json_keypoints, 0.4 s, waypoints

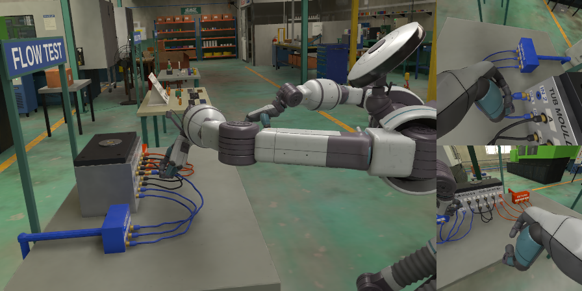R 611 -354 197, 20 51 -83, 93 -37 0, 10, tips 24 37 133, 26 80 135, 9 54 93. L 924 -56 138, 68 -8 -73, 35 -83 43, 0, tips 25 -47 134, 28 -66 135, 9 -56 78. Base. Camera 387 1325 667, 21 -94 -28, -98 -20 -5
{"right": {"points": [586.7, -415.7, 296.7, 597.4, -348.5, 196.8, 625.1, -359.6, 196.7], "thumb": [24.1, 36.8, 133.2], "index": [26.0, 79.6, 135.3], "middle": [8.6, 54.5, 92.9]}, "left": {"points": [841.6, -46.2, 225.0, 927.1, -64.4, 142.2, 920.1, -47.8, 133.6], "thumb": [25.1, -46.9, 133.7], "index": [28.0, -65.6, 135.5], "middle": [8.9, -55.9, 78.4]}, "base": [0.0, 0.0, 0.000]}

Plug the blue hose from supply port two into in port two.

{"right": {"points": [586.5, -416.2, 296.7, 597.0, -348.8, 196.9, 625.0, -360.0, 196.8], "thumb": [23.9, 35.9, 133.3], "index": [25.8, 79.9, 135.3], "middle": [8.6, 54.4, 92.3]}, "left": {"points": [861.8, -40.1, 209.2, 947.7, -58.1, 126.8, 940.7, -41.5, 118.2], "thumb": [26.8, -63.6, 124.0], "index": [30.7, -51.5, 126.7], "middle": [8.9, -55.3, 78.6]}, "base": [-0.1, -0.1, 0.000]}
